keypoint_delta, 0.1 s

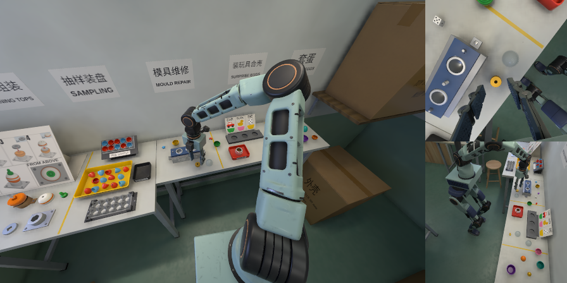R -85 630 473, 0 100 0, 89 0 -46, 52. Base. Head -9 46. Camera 1495, 0 72 69, 100 0 0

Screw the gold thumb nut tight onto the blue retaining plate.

R500519502508500494492500502 B500500500 E501500
